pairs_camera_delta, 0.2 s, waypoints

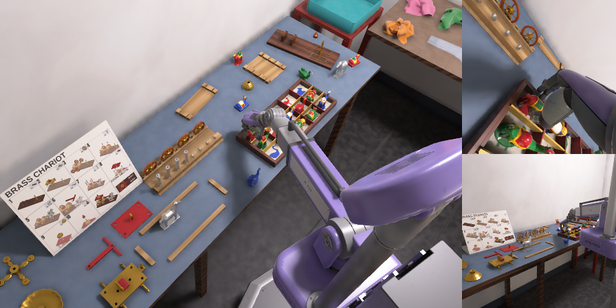R 86 -99 1721, 8 44 89, -78 -53 33, 28, tips 15 26 122, 24 69 123, 6 69 123, -8 29 71, -16 30 62. Base. Camera 1405, 5 -57 -82

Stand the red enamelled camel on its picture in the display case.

position x=+0 y=-2 z=-4 grip=+1 thumb thumb_x=+0 thumb_y=+0 thumb_z=+0 middle middle_x=+0 middle_y=+1 middle_z=+0 ring ring_x=+0 ring_y=+1 ring_z=+3 little little_x=-1 little_y=+1 little_z=+5 | base forward=+0 left=+0 turn_left=+0.0
